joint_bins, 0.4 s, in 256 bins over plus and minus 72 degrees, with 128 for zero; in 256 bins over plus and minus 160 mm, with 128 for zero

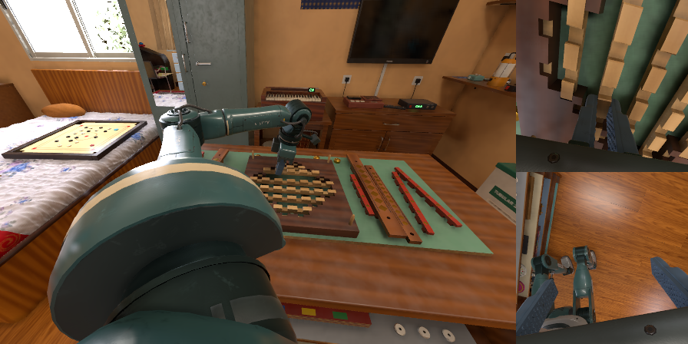R joints -7 130 35 98 -45 104 -151, 350 -329 1141, 0 0 -100, 0 -100 0, 110. L joints 55 87 -54 94 -102 98 -24, 361 562 851, -10 19 -98, -50 -86 -11, 13. Torso joints 284. Base. Head 66 35. Camera 65 80 1230, 34 75 -57, 91 -41 0

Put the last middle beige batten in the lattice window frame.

128 128 128 128 128 128 128 255 128 125 128 119 133 130 121 17 128 128 128 128 128 128
